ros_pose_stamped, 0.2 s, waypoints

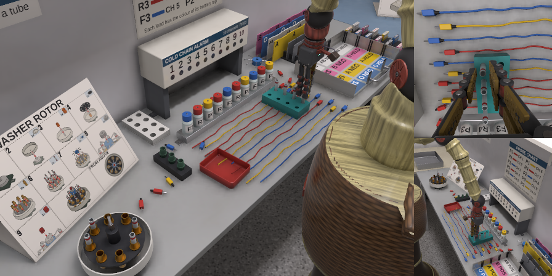R 294 -482 91, -1 -1 -100, 35 94 -1, 24. Base. Camera 175 729 871, 29 -70 -65, -93 -38 0
pose: {position: {x: 0.2939, y: -0.4818, z: 0.0906}, orientation: {x: -0.180, y: -0.984, z: 0.003, w: 0.003}}
gripper: {position: 0.0240}
base: {forward: 0.0000, left: 0.0000, turn_left: 0.000}

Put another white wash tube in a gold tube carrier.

pose: {position: {x: 0.2939, y: -0.4827, z: 0.0795}, orientation: {x: -0.180, y: -0.984, z: 0.003, w: 0.003}}
gripper: {position: 0.0000}
base: {forward: 0.0001, left: -0.0003, turn_left: 0.000}
